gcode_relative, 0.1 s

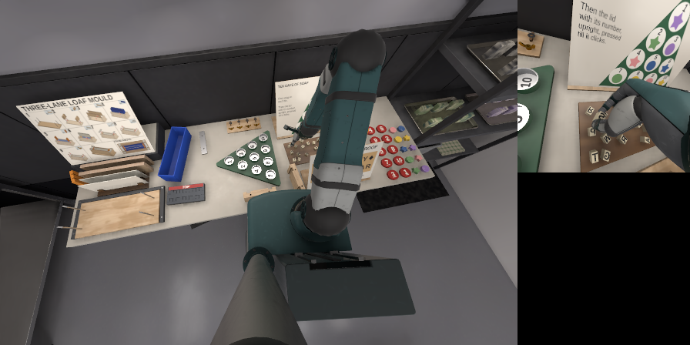R 490 -40 82, -17 27 -95, 84 -46 -29, 5, tips 15 32 124, 16 60 125, 7 44 63. Base. Head -3 68. Camera -3 170 893, 37 -2 -93, -5 -100 0

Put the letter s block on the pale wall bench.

G91 G1 X-6.0 Y22.9 Z1.4 A0.6 B0.1 C1.6 S0.0
